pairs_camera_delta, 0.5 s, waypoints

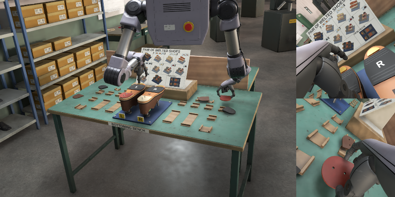R 533 -14 1925, 7 92 39, -86 -14 48, 41, tips 14 9 117, 24 85 117, 5 45 63, -12 43 55, -28 40 51. L -40 -137 1864, 10 84 54, -37 53 -76, 57, tips 15 3 124, 25 -95 125, 5 -43 74, -11 -40 66, -27 -38 60. Base. Camera 837, -7 -91 -40

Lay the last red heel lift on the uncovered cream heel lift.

R: position x=-43 y=-77 z=-172 rotation rx=-2.3 ry=-8.6 rz=-3.6 grip=-15 thumb thumb_x=+2 thumb_y=+12 thumb_z=-2 index index_x=-1 index_y=-13 index_z=-2 middle middle_x=+0 middle_y=+0 middle_z=+0 ring ring_x=+0 ring_y=-1 ring_z=+1 little little_x=+0 little_y=+0 little_z=+0 | L: position x=+0 y=+0 z=+0 grip=-1 thumb thumb_x=+0 thumb_y=+0 thumb_z=+0 index index_x=+0 index_y=-1 index_z=+0 middle middle_x=+0 middle_y=+0 middle_z=+0 ring ring_x=+0 ring_y=+0 ring_z=+0 little little_x=+0 little_y=-1 little_z=+0 | base forward=+0 left=+0 turn_left=+0.0
